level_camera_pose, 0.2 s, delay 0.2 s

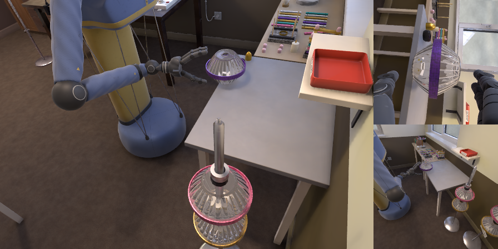R 15 683 1066, 100 6 -4, 6 -100 1, 152, tips 0 -92 177, 15 91 178, -15 91 178. Base. Camera 1500, -7 71 70, 99 10 0
R504671517600506496506400501152t500500500i500500500m500500500 B500500500

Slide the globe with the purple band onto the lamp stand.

R505671517600505495505400500152t500499500
